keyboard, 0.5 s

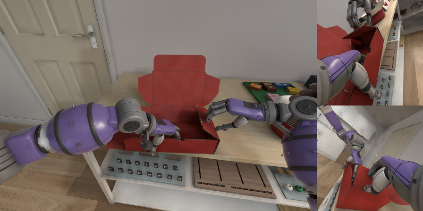R 189 330 342, -55 81 21, -76 -59 29, 32, tips 15 23 124, 21 72 125, 4 70 126, -12 70 122. L 25 423 322, 3 100 3, -83 4 -55, 96, tips 15 8 123, 21 -106 124, 4 -107 125, -13 -107 121. Base. Camera 1197, 0 60 80, 100 0 0

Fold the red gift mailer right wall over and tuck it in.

R> f5 w1 x1 index 0 -1 -1
